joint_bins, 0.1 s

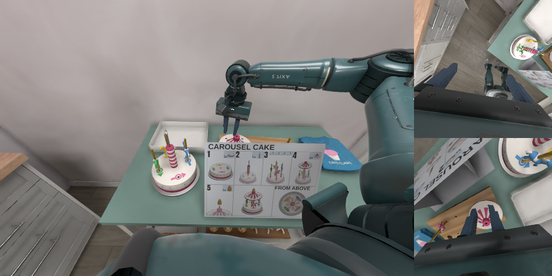R joints 112 54 -112 102 -78 84 88, 463 -271 228, 0 0 -100, 69 72 0, 26. L joints -30 147 49 61 132 -112 18, 458 316 538, 0 0 -100, 0 -100 0, 110. Torso joints 460. Base. Head -22 41. Camera 108 -31 556, 70 -28 -66, -37 -93 0

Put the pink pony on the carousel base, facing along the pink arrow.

132 142 125 131 125 131 94 61 128 128 128 128 128 128 128 255 128 128 128 128 128 128
